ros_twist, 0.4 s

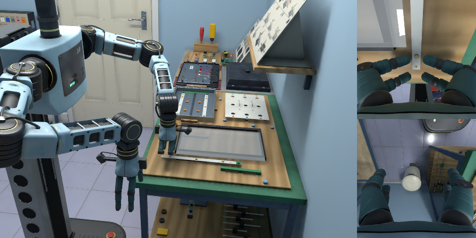R 373 -291 114, 0 0 -100, 0 100 0, 112, tips 19 -66 131, 19 66 131, -19 66 131, -19 -66 131. L 442 34 37, 0 0 -100, -2 -100 0, 18, tips 19 17 109, 19 -17 109, -19 -17 109, -19 17 109. Base. Camera 592 -1045 777, -9 88 -47, 99 11 2

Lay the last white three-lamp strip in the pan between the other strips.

right_twist: {linear: {x: 0.000, y: 0.000, z: 0.000}, angular: {x: 0.00, y: 0.00, z: 0.00}}
right_gripper: {position: 0.112}
right_thumb: {thumb_x: 0.000, thumb_y: 0.000, thumb_z: 0.000}
right_index: {index_x: 0.000, index_y: 0.000, index_z: 0.000}
right_middle: {middle_x: 0.000, middle_y: 0.000, middle_z: 0.000}
right_ring: {ring_x: 0.000, ring_y: 0.000, ring_z: 0.000}
left_twist: {linear: {x: -0.001, y: 0.000, z: -0.031}, angular: {x: 0.00, y: 0.00, z: 0.00}}
left_gripper: {position: 0.018}
left_thumb: {thumb_x: 0.000, thumb_y: 0.000, thumb_z: 0.000}
left_index: {index_x: 0.000, index_y: 0.000, index_z: 0.000}
left_middle: {middle_x: 0.000, middle_y: 0.000, middle_z: 0.000}
left_ring: {ring_x: 0.000, ring_y: 0.000, ring_z: 0.000}
cmd_vel: {linear: {x: 0.000, y: 0.000}, angular: {z: 0.000}}
